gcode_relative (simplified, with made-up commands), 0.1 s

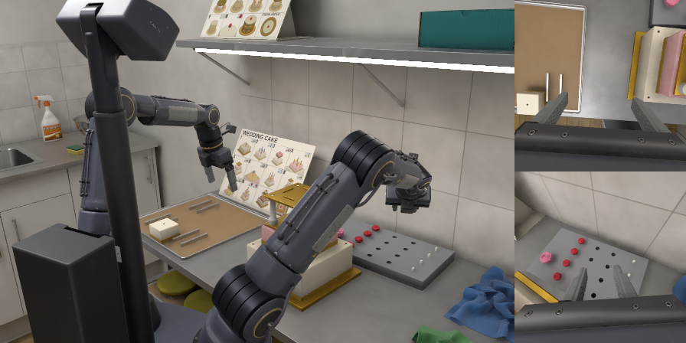R 674 -357 207, 71 19 -68, 25 -97 0, 41. L 533 163 251, 21 -7 -98, -33 -95 0, 102. Base. Camera -573 -590 749, 82 47 -33, 48 -87 -3

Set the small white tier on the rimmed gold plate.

T2 G91 G1 X0.9 Y22.1 Z-10.1
